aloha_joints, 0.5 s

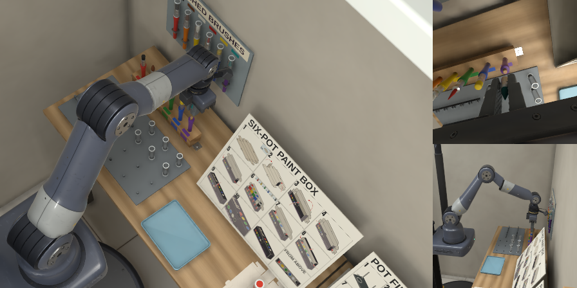R joints -8 44 67 0 69 10, 588 80 172, -1 0 -100, -3 -100 0, 12. Torso joints 510. Base. Camera 8 -443 1509, 37 27 -89, 74 -66 11
[-0.148, 0.772, 1.174, 0.004, 1.200, 0.175, 0.11, 0.510, 0.000, 0.000, 0.000]

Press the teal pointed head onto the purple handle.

[-0.148, 0.780, 1.185, 0.004, 1.180, 0.175, 0.00, 0.510, 0.000, 0.000, 0.000]
